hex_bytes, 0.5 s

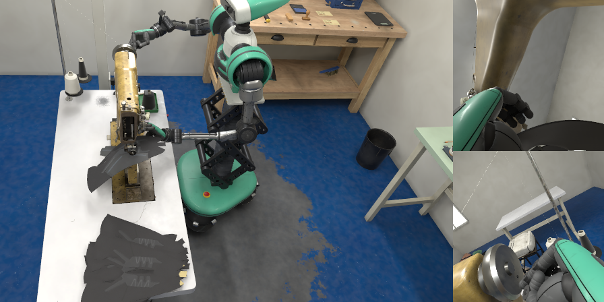R -267 991 1577, -13 38 -91, -99 -1 14, 0, tips 21 44 80, 18 47 124, 6 44 75, -10 40 66, -22 39 59. L -206 1175 1175, -65 10 -75, 37 91 -20, 49, tips 15 -15 124, 21 -79 125, 4 -79 125, -12 -79 122, -28 -81 109. Base. Camera 1367, 12 71 70, 99 -16 0

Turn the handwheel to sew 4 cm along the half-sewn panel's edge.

82A7D686E800800800FFF8008008008008008008008008008008008008008008008007FB8008008008009F68007A480080085D80180085D80180085E8007FF861800800800800
